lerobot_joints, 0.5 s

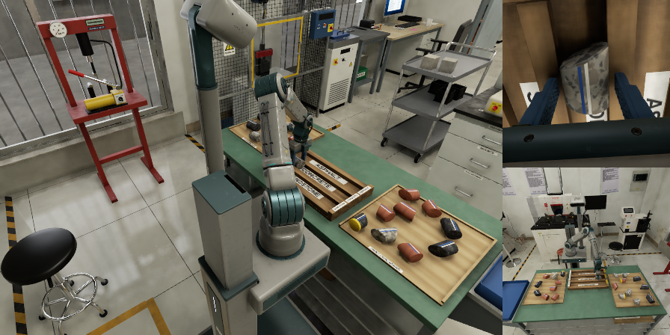R joints -64 45 -33 100 34 45 103, 463 340 51, 0 1 -100, 100 1 0, 60. Torso joints 556. Base. Camera -386 -467 886, 46 65 -60, 81 -59 -1
{"j1.pos": -63.7, "j2.pos": 45.2, "j3.pos": -33.1, "j4.pos": 100.4, "j5.pos": 34.2, "j6.pos": 44.6, "j7.pos": 103.1, "grip.pos": 55, "t1.pos": 555.9, "forward.pos": 0.0, "left.pos": 0.0, "turn_left.pos": 0.0}

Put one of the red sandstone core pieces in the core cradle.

{"j1.pos": -62.2, "j2.pos": 39.3, "j3.pos": -35.8, "j4.pos": 103.4, "j5.pos": 31.1, "j6.pos": 47.2, "j7.pos": 101.1, "grip.pos": 62, "t1.pos": 556.0, "forward.pos": 0.0, "left.pos": 0.0, "turn_left.pos": 0.0}
